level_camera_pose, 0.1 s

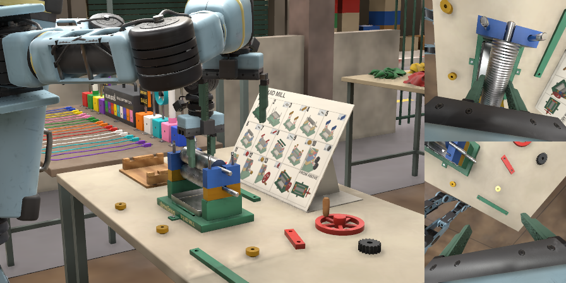R 37 229 1205, 0 100 -1, 96 0 -28, 106. L -36 407 1527, -1 100 0, 87 1 49, 43. Base. Camera 544, 0 23 97, 100 2 0
R509557551500600499596500472106 L491602632499600500587501549043 B500500500

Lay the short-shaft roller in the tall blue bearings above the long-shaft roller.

L491602632499600500587501549058
